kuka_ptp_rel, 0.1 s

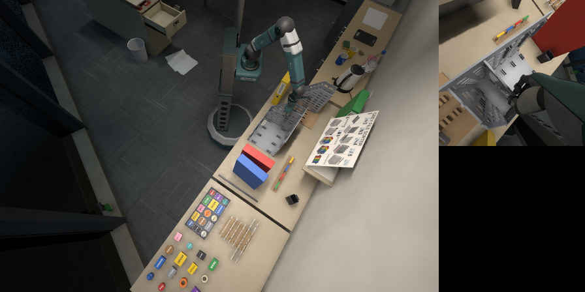R joints 48 24 118 40 67, 367 -285 1052, 24 56 -79, -34 -72 -61, 0, tips 20 61 115, 23 72 99, 4 74 105. Torso joints 761. Base. Camera -101 -1117 2286, -1 37 -93, 100 9 3

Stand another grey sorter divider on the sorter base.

PTP_REL {A1 -0.01, A2 0.08, A3 -0.04, A4 -0.04, A5 0.01}
